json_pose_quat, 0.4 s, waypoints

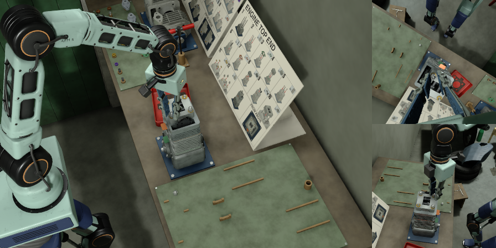R 440 117 252, 0 0 -100, -72 69 0, 21. Base. Camera 258 -830 1469, 14 58 -80, 95 -31 -7
{"arm": {"position": [0.440, 0.117, 0.252], "rotation": [0.001, 0.391, -0.921, 0.001], "gripper": 0.021}, "base": [0.000, 0.000, 0.000]}

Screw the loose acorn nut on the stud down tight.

{"arm": {"position": [0.441, 0.117, 0.252], "rotation": [0.001, 0.708, -0.706, 0.001]}, "base": [0.001, 0.000, 0.000]}
